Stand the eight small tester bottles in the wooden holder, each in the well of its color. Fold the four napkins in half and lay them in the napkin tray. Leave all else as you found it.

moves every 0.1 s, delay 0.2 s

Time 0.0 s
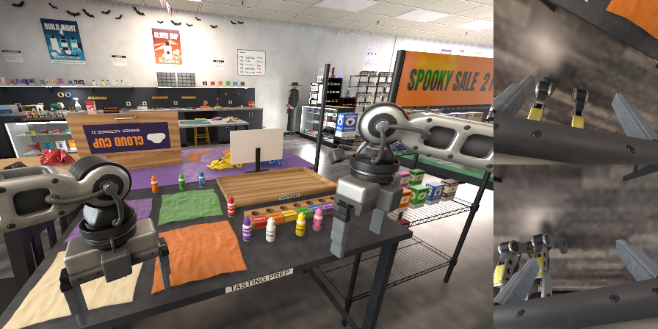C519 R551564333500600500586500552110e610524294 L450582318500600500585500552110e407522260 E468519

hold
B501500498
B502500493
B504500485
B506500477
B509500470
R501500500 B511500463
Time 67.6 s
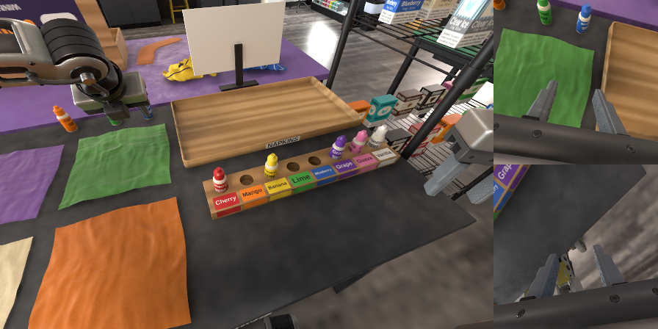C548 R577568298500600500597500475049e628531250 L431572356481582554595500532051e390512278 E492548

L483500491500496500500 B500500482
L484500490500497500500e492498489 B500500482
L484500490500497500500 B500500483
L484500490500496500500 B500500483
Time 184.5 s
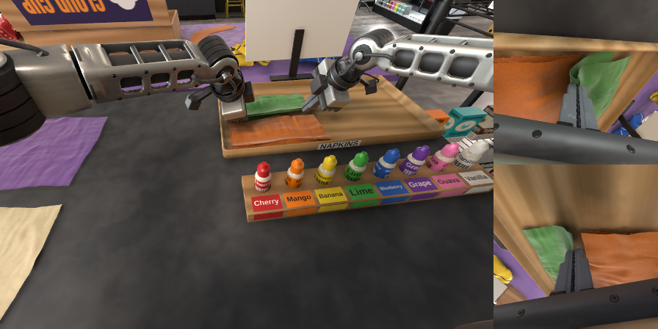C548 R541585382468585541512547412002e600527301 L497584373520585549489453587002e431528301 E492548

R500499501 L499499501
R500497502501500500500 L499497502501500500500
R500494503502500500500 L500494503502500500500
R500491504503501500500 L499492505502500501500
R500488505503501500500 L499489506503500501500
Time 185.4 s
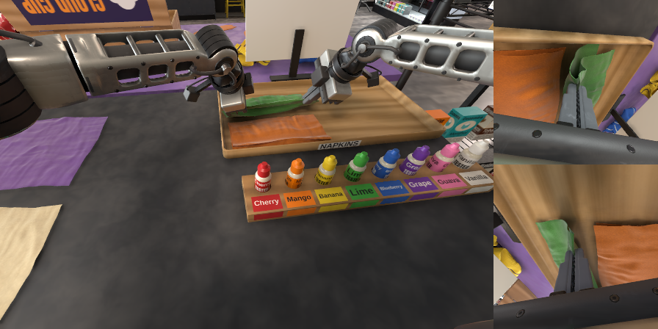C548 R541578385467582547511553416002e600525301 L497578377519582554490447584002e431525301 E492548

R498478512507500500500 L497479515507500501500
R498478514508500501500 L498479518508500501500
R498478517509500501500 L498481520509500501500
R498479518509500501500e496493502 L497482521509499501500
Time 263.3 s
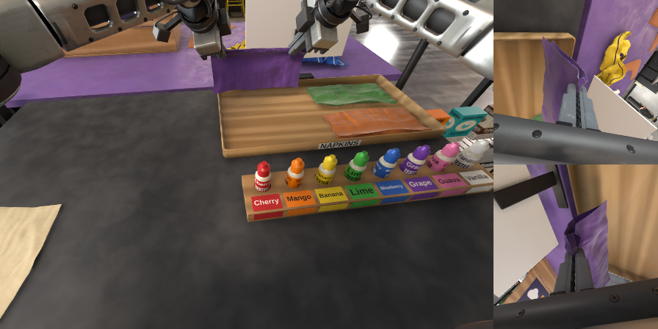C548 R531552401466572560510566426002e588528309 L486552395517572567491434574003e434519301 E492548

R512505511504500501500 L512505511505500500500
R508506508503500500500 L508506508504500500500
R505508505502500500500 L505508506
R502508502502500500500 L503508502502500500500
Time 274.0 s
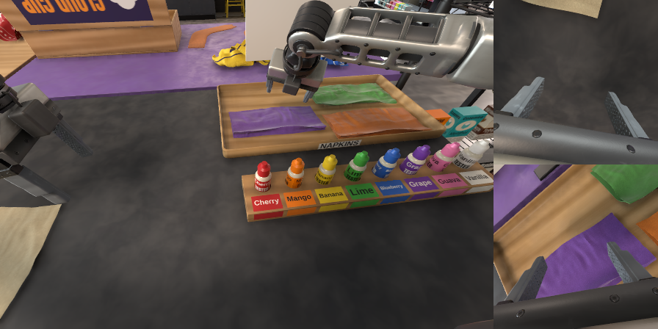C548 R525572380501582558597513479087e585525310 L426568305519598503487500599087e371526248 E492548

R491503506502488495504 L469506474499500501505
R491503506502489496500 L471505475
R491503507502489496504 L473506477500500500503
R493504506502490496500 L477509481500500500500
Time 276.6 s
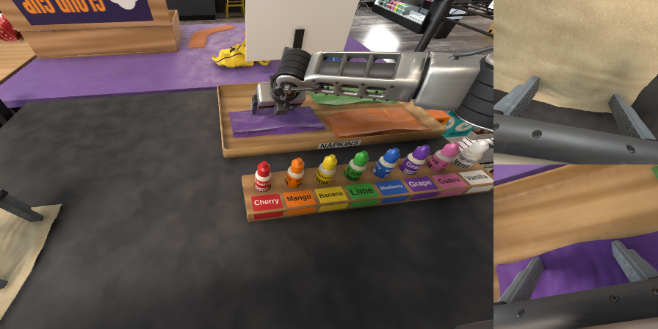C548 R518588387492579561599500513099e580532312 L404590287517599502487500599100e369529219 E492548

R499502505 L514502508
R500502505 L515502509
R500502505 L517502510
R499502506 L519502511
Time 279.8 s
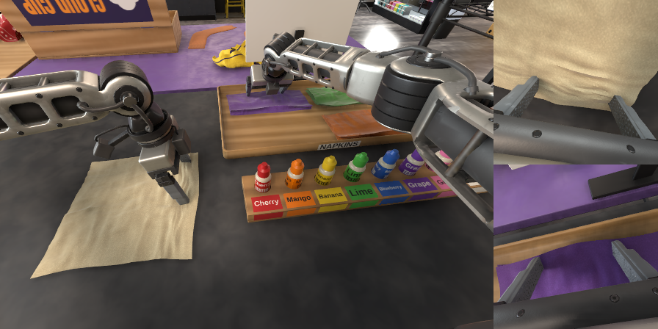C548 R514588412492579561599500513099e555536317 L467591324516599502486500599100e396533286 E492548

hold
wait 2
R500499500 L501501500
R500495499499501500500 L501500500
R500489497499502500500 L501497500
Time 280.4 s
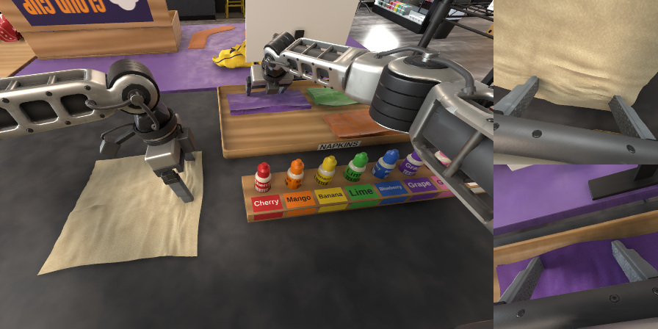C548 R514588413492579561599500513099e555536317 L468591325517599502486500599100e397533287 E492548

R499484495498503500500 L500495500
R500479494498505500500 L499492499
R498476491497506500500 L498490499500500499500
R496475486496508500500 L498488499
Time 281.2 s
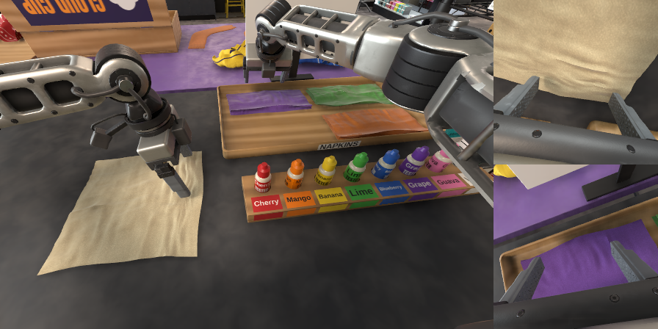C548 R512574404501584555600502496094e555526317 L467585324518598502486500599100e396530285 E492548

R482492466492515503496 L490489496500500499493
R482492466492515503500 L485492495500500499500
R482491467492515504495 L481495494500501499490
R481492466491515504500 L479497492500501499500
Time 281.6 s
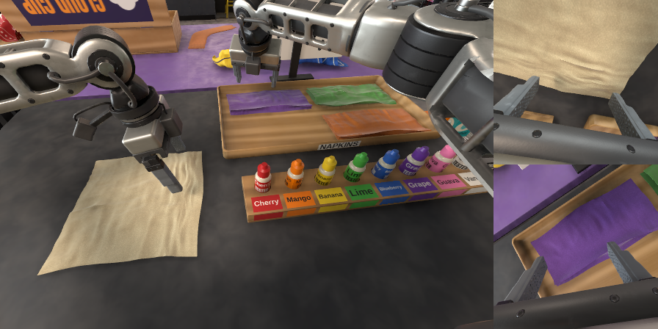C548 R505570390508590544596504474087e553522317 L464580323519598502486500599093e392528282 E492548

R483492466491515503497 L477499492500500499495
R482492466492515503500 L476500491500500499500
R481491466492515503496 L475500491500500499494
R481492466491515504500 L475499492500500499500
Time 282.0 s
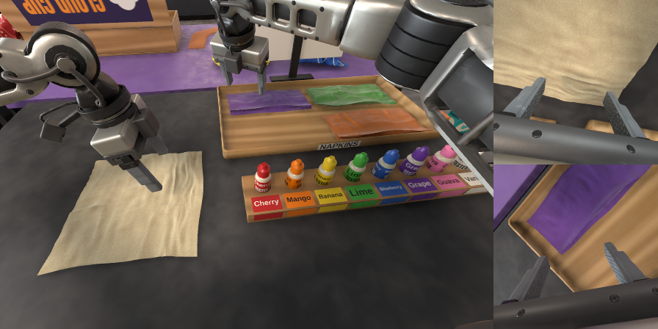C548 R497566376511595531588505453079e548519316 L454578319521598503487500599083e384529274 E492548

R482492466491515504495 L475499492500500499495
R483494466492515503500 L476499491
R482495466492515503500 L476499492500500499495
R483498466493515506500 L477499493
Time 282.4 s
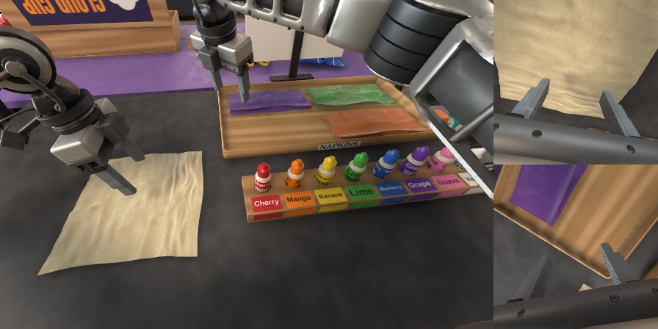C548 R489562362511598516575502434070e544518316 L444578316522597503487500599072e378529264 E492548

R483501466495515508495 L478500492500501499496
R485505466495515509500 L479500492
R484506466495514509500 L479500493500500499496
R485507466495515509500 L481499494
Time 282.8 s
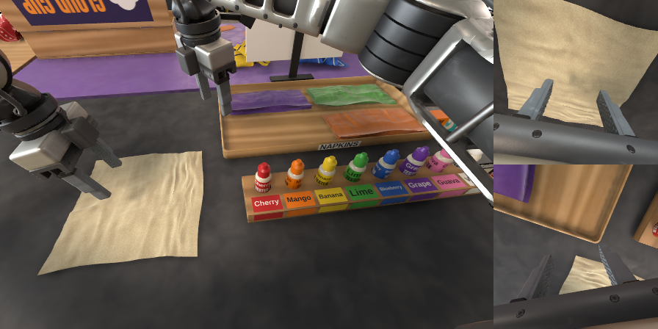C548 R481562345503600505557503418065e545520316 L433578312524597503488500599063e374530255 E492548

R485507466496515509495 L482499494500500499497
R485507466496515509500 L485501495
R484506466495514509497 L487504496
R485507468495514508500 L491506497
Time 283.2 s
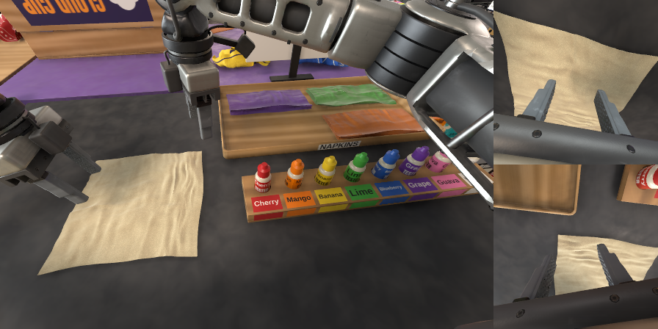C548 R475565333492600500540504408060e549525317 L426577310525597503488500599056e372530248 E492548

R486508469496514508500 L493508498500500500500
R487511474496513508500 L495509498
R490515480496511507500 L497510499
R494519487498506504500 L499510500
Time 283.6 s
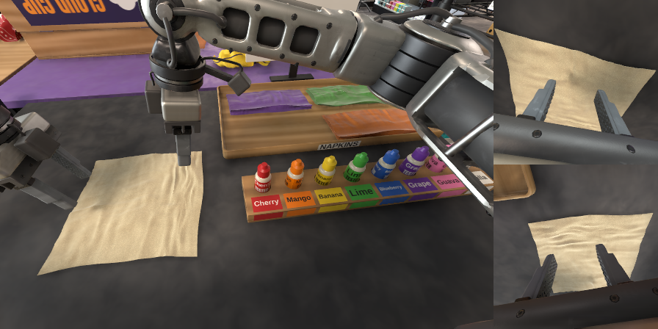C548 R469568319479598497520502402057e551529317 L422580309525597503488500599056e371531245 E492548

R497522492500502501497 L500510500
R498524496500500500497 L500509500
R499524498500500500497 L500509500
R500521500 L500507500
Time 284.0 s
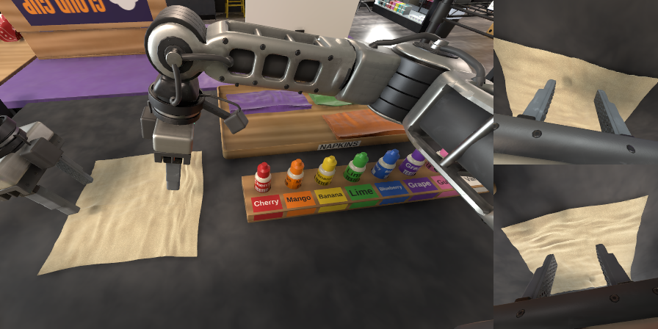C548 R466576314474597497512500401054e552535317 L422584308525597503488500599056e371532245 E492548

R501518500 L500506500
R500515500 L500505500
R500512500 L500504500
R500508500 L500503500
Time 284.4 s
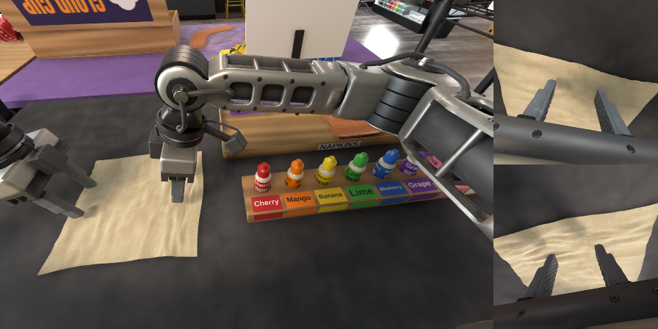C548 R466585314474597497512500401054e552539317 L422587308525597503488500599056e371532245 E492548

R500506500 L500502500
hold
hold
hold
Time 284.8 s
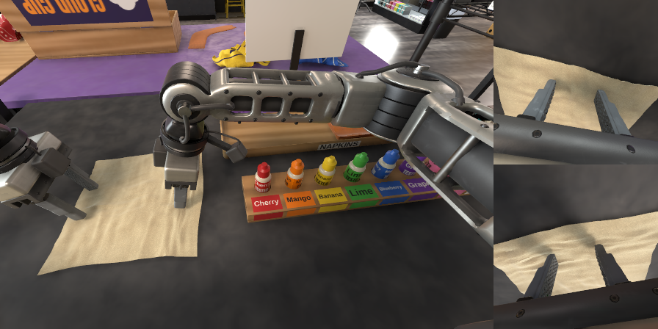C548 R466588314474597497512500401054e552541316 L422588308525597503488500599056e371533245 E492548

R500501500 L500501500
R500502500 L500502500
R500504500 L500504500
R500504500 L500504500
R500504500 L500504500
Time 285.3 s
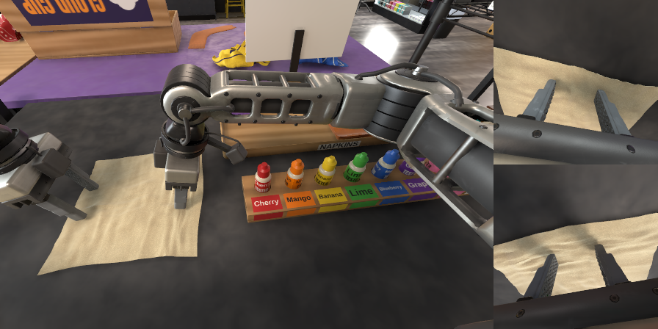C548 R466589314474597497512500401054e552541316 L422589308525597503488500599056e371533245 E492548

R500503500 L500504500
R500503500 L500503500
R500503500 L500502500
L500502500500500500497
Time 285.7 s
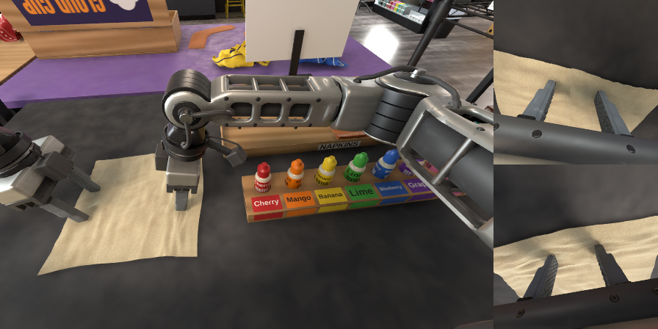C548 R466591314474597497512500401054e552542316 L422591308525597503488500599056e371533245 E492548

hold
hold
hold
hold
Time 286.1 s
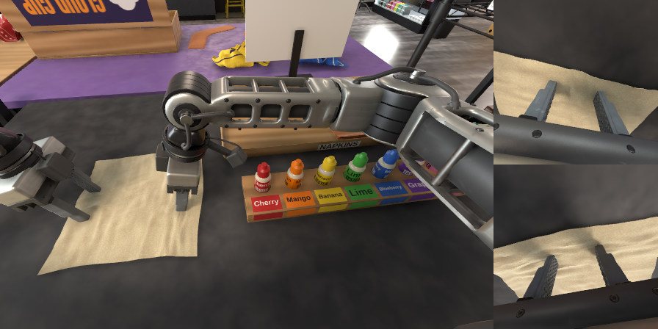C548 R466591314474597497512500401054e552542316 L422591309525597503488500599054e371533245 E492548

R500502500500500500490 L500502500500500500490
R500502500500500500490 L500502500500500500490
L500502500500500500504
R501502501500500500504
R501502501500500500495 L500502499500500500490
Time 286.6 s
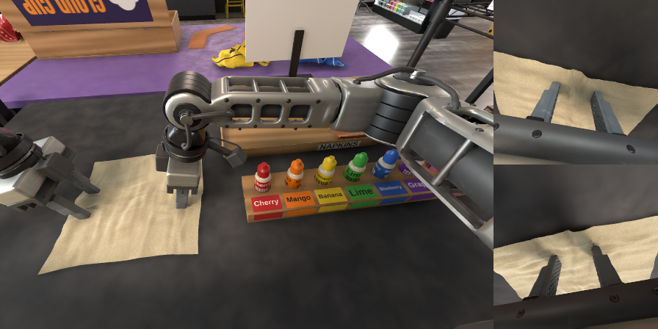C548 R466591314474596497512500401044e552542316 L422591309525597503488500599048e371533245 E492548

R500502500500500499490 L500502499500500500490
hold
L499502501500500500503
hold
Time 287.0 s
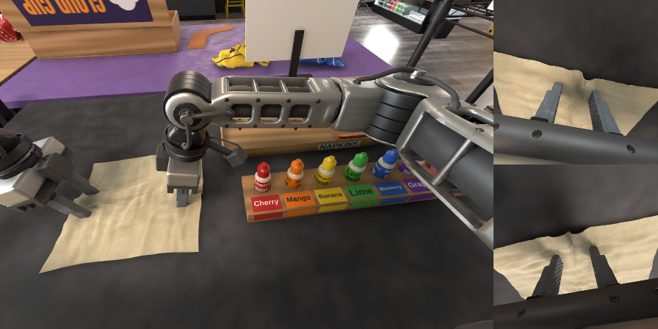C548 R466591314474597497512500401039e552542316 L422591308525597503488500599038e371533245 E492548

R500502500500500500493 L500502500500500500490
L500502500500500500490
L499502500500500500490
hold
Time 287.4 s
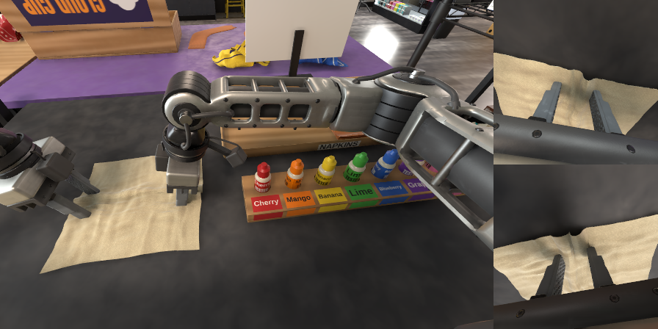C548 R466591314474597497512500401032e552542316 L422591308525597503488500599032e371533245 E492548

R500502500500500500492 L499502500500500500493
hold
R500502501500500500503
hold
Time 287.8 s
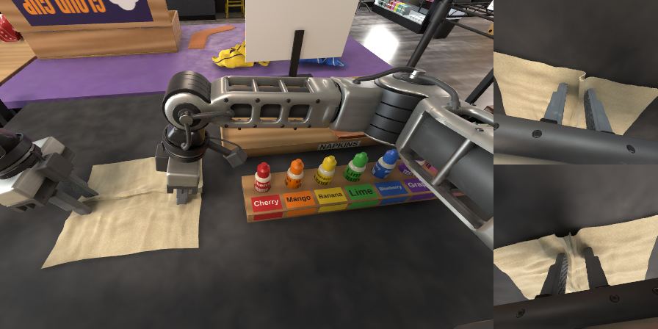C548 R466591314474597497512500401025e552542316 L422591308526597504488500599025e371533245 E492548

R500502500499500500490 L500502500500500500491
R500502500500500500490
L500502500500500500503
hold
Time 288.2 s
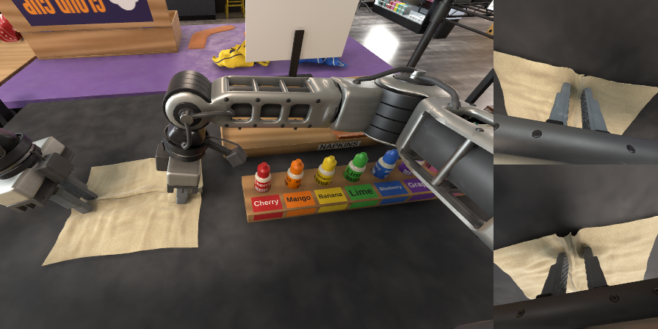C548 R466591314474596497512500401018e552542316 L422591308526597504488500599017e371533245 E492548

hold
R501502500499500500493 L500502500499500500490
L500502500499500500490
R500502500 L499502500500500500504
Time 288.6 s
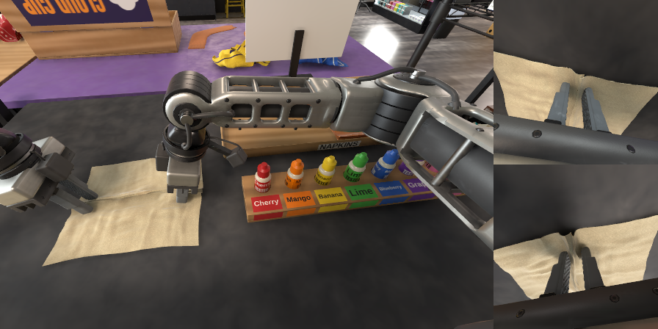C548 R466591314474596497512500401012e553542316 L422591308526597503488500599009e371533245 E492548

R500502500500500499500
hold
hold
R500502500500500500494 L500502500500500500494
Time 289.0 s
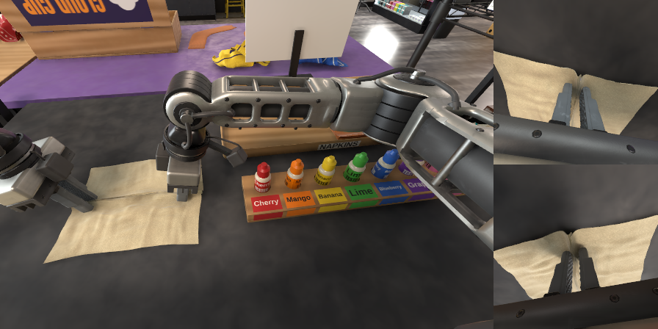C548 R466591314474597497512500401011e552542316 L422591308526597504488500599013e371533245 E492548

R500502500500500500494 L500502500500500500494
R500502500500500500495
L499502500499500500495
hold
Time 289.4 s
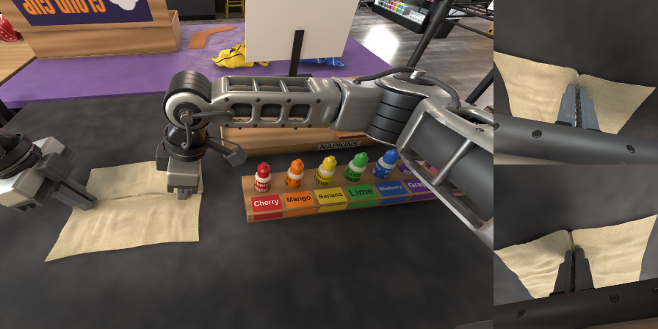C548 R466591314474596497512500401002e552542316 L422591309526597504488499599004e371533245 E492548

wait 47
R500501500 L500501500
R500499500 L500500500
R500497500 L500497500
R500494499 L500494500e499494500
R500491499 L500491500
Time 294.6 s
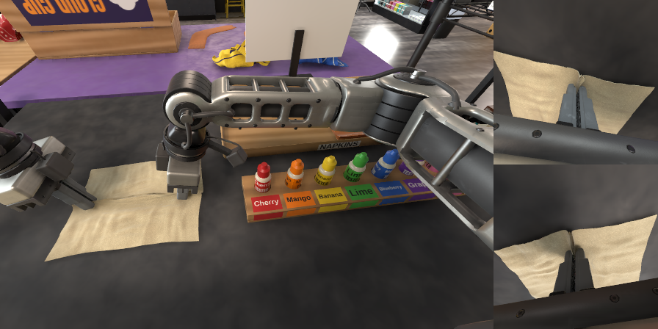C548 R466590314474597497512500401002e552542316 L422591308526597503488500599002e371533245 E492548

R500489500 L499489500
R500487500 L499487499
R500485500 L500485500
R500483500 L500483500
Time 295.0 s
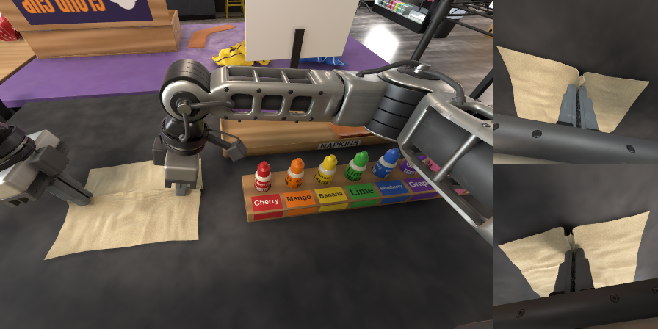C548 R466586314474597497512500401002e552539317 L422586308526597503488500599002e371530245 E492548

R500481500 L500481500
R500480500 L500479500
R500478501 L500479501
R500478501 L501478501501500500500
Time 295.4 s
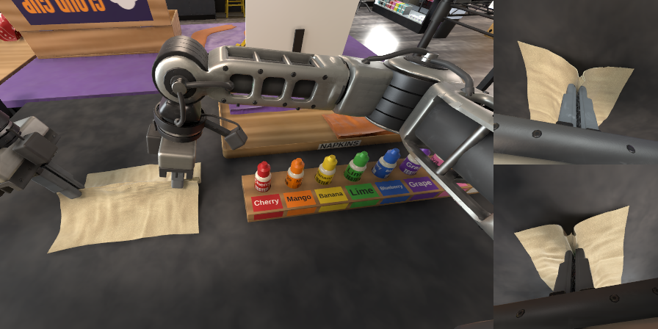C548 R466578314474597497512500401002e552535317 L422578308526597503488500599002e371529245 E492548

R501478502 L501478501
R501478501501500500500 L500478501
R500478502 L500478502
R500478501 L500478501
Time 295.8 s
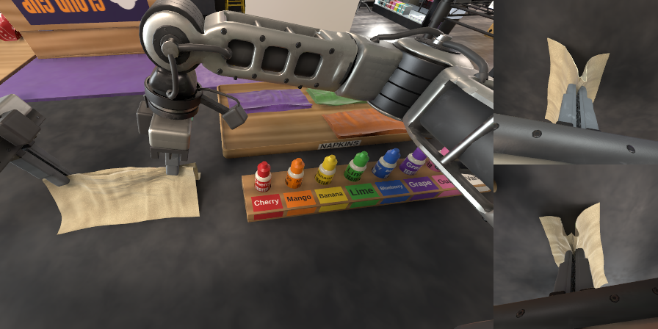C548 R466569314474597497512500401002e551530317 L422569309526597504488499599002e371527246 E492548

R500478501 L500478501501500501500
R500480501500499500500 L500480501
R500483501501499500500 L500483501
R500488501 L500488501500499500500
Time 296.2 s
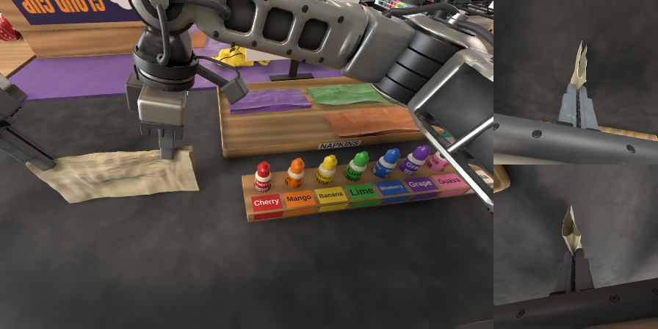C548 R466560315474597498512501401002e550525317 L422560309525597505488498599002e372525248 E492548

R500492501 L501493500
L500497500
L500499500
hold
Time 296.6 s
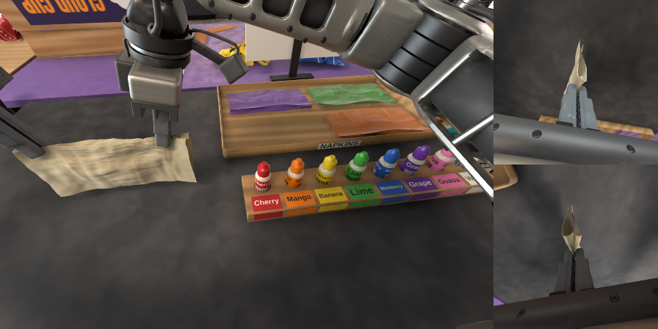C548 R466555315474597498513502401002e550523317 L422555309525597505487498599002e372524248 E492548

hold
hold
hold
hold
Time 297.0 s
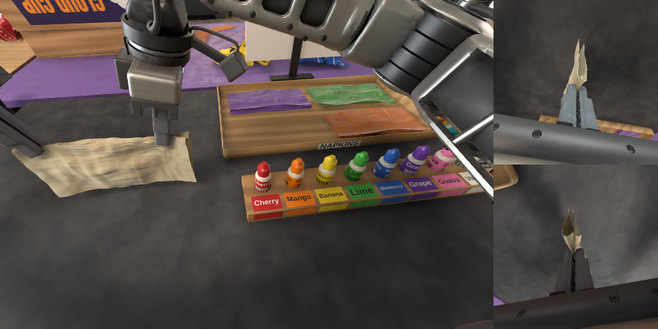C548 R466555315474597498513502401002e550523317 L422555309525597505487498599002e372524248 E492548

hold
hold
hold
R500499502 L500499502
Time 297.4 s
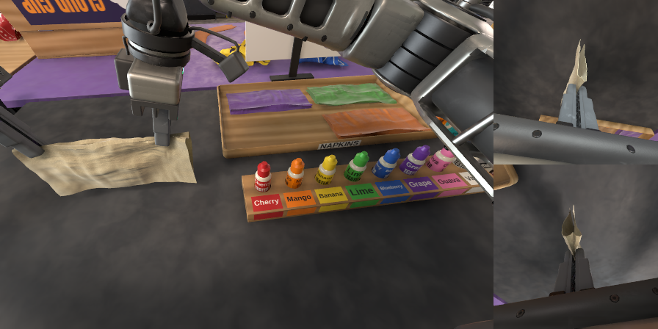C548 R466555315474597498513502401002e550523317 L422555309525597505487498599002e372524248 E492548

R501499504 L501499504501500500500
R501499506501500500500 L501499507
R502499509502500500500 L501499509502500500500
R502499513502500500500 L501499512502500500500
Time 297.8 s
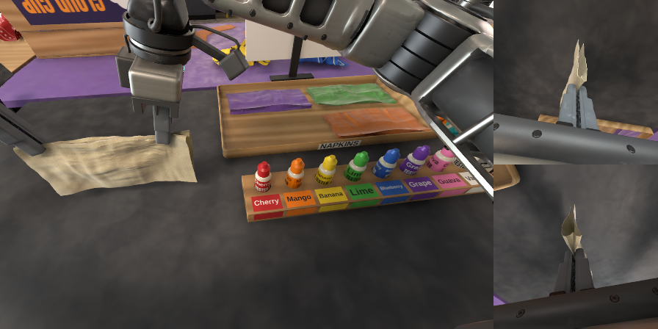C548 R467555316474597499513502401002e550523317 L422555311525597506487497599002e372524250 E492548

R502498516502500500500 L502498515502500500500
R502498518503500501500 L503498519503500501500e505496513
R503497521504500501500 L503498521504500501500e506494514
R504497524504500500500 L504497524504500501500
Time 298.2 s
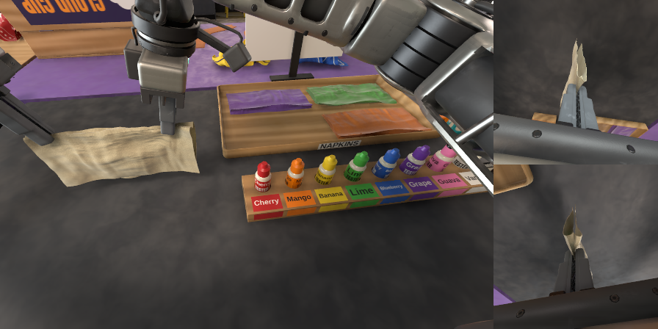C548 R468554323474596502513506401002e551522317 L423554317525596509487494599002e374523254 E492548

R504496527504500500500 L504496527504500500500
R504497530505500501500 L504496530505500500500
R505496532505501501500 L505496532506500501500
R507496533506501501500 L507496533506500501500
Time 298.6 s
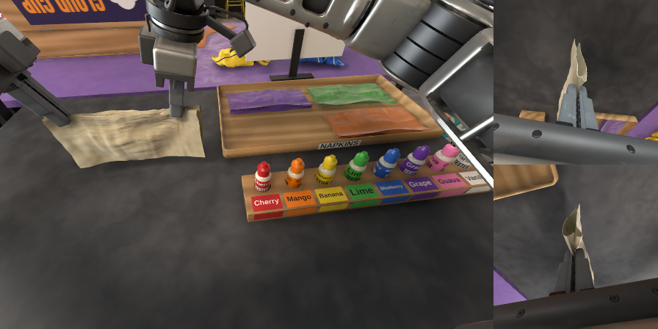C548 R469552334473596508513512402002e552521317 L425552328524596514487488599002e377521261 E492548

R509496533506500501500 L510496533506500501500
R513497531505500501500 L513497531506500501500
R517498528505500501500 L516498528505500501500
R521499525505500501500 L520499525505500500500
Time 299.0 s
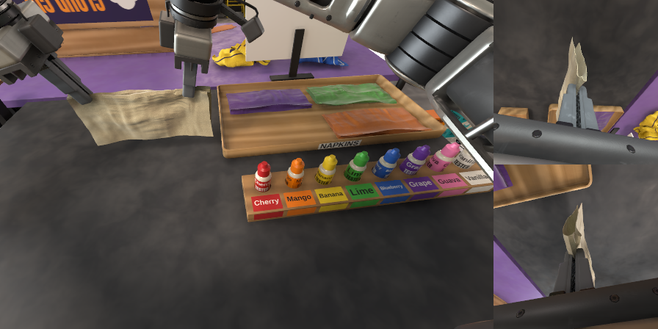C548 R473551348472595515512519403002e554520317 L429551342523595522488480597002e382520270 E492548

R524499523505500500500 L524499523504500500500
R527500521504500500500 L527500521504499501500
R528500520504500500500 L529500519504499501500e517494517
R529501519504500501500 L530500519505500500500
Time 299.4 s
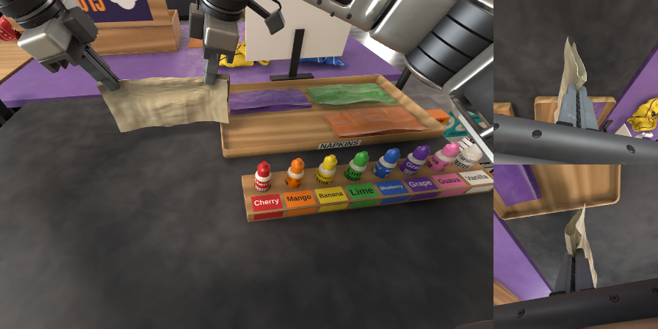C548 R483550358471593522512526404002e561521316 L439551352522594528488475596002e390519279 E492548

R530500519504500501500 L530500519505500500500
R530501519504500500500 L530501519504500501500
R530500519504500500500 L530500519504500501500
R530500519504500501500 L529500519505500500500
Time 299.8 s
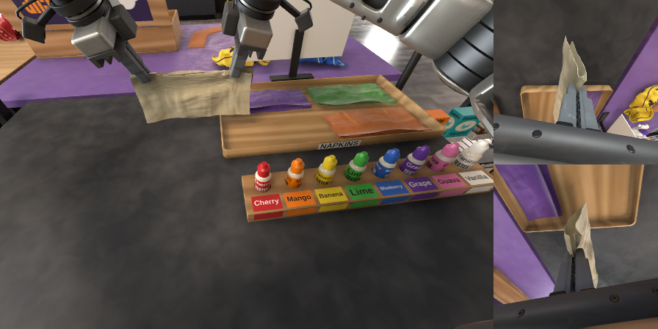C548 R496551366470592527512532406002e571523315 L452551360521592533488469594002e398518286 E492548

R530500519504500501500 L530500519505500500500
R529501519504500500500 L530501519504500501500
R530501519504500500500 L530501519504500501500
R530501519504500500500 L529500519504500500500
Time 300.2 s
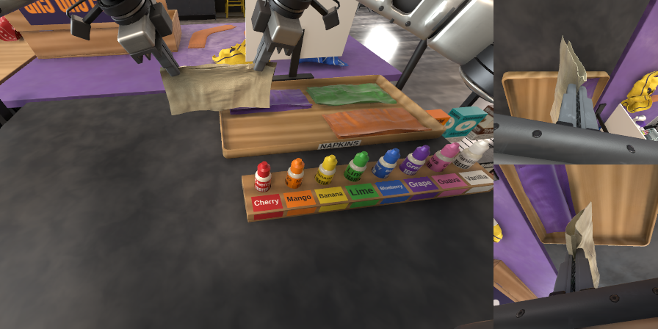C548 R509551374470590532512537408002e579524313 L464551368521590539488463592002e408517293 E492548

R530500519504501501500 L529500518504500500500
R529501517504501501500 L529501516504500500500
R528502514503500500500 L528502515504500500500
R526503512503500500500 L526503512503500501500
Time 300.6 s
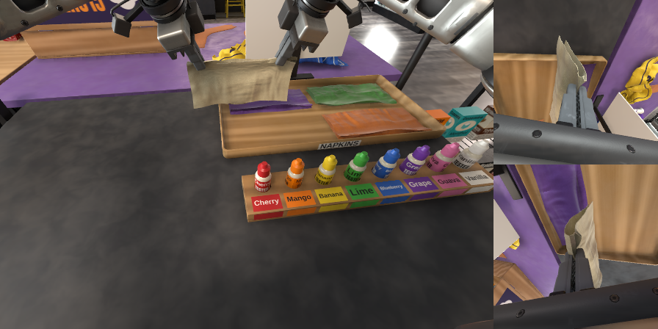C548 R521551382469587538511543410002e585526310 L477551376521588544488458590002e420517298 E492548

R524503510 L525503509503500501500
R523504508502500500500 L523503507
R521504506 L520504506502500500500
R519504505501500500500 L519504506
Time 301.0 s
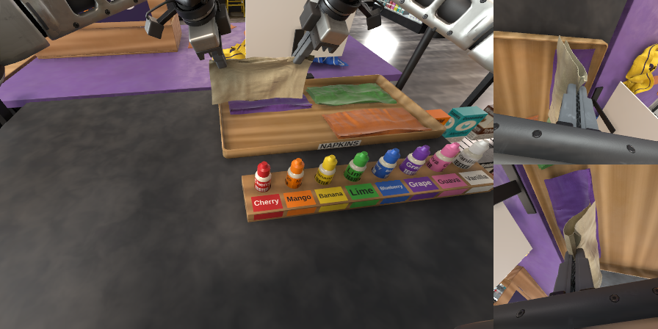C548 R532553386469586540511545412002e589527308 L488553380519586547489455588002e430517300 E492548

R516503504501500500500 L516503505
R511505503 L512504503501500500500
R507506502 L507506502
R503507501 L503508501
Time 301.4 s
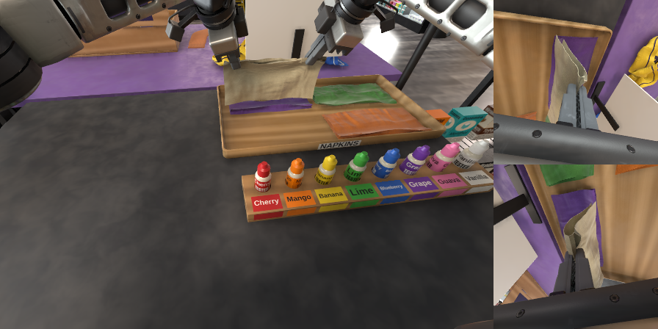C548 R539555388469586541511547412002e592528306 L494554382520586548489453588002e437518301 E492548

R501508500 L501508500
R500507500 L500506500
R500504500 L500504500
hold
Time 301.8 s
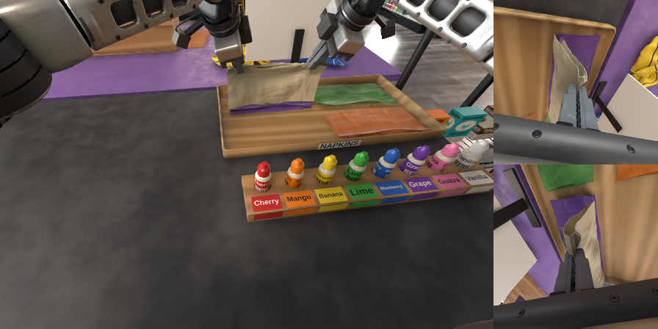C548 R540558388469586541511547412002e593530306 L495557382520585548489453588002e438520302 E492548

L500501500
hold
hold
hold
